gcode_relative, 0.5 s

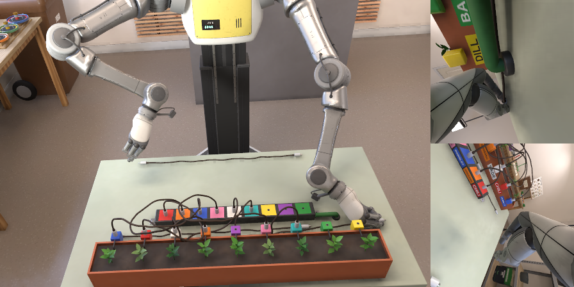R 515 -346 135, 0 -58 -82, 100 0 0, 9, tips 16 33 135, 16 68 136, 7 47 80, -11 43 71. L 749 455 11, -2 89 -46, -100 -3 0, 0, tips 17 -39 134, 17 -61 137, 7 -47 71, -11 -45 62. Base. Camera 1483 -14 995, -76 -3 -65, 1 100 -6

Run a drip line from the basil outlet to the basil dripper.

T1 G91 G1 X0.1 Y0.6 Z0.2 A0.0 B0.0 C0.0 S8.5
T2 G91 G1 X-0.1 Y6.9 Z83.1 A-1.4 B0.0 C-1.3 S0.0
T2 M100 (thumb) 0.5 -3.5 -1.9
T2 M100 (index) 0.6 2.8 -1.6
T2 M100 (middle) 0.0 -0.6 -2.8
T2 M100 (ring) 0.0 -1.5 -0.8
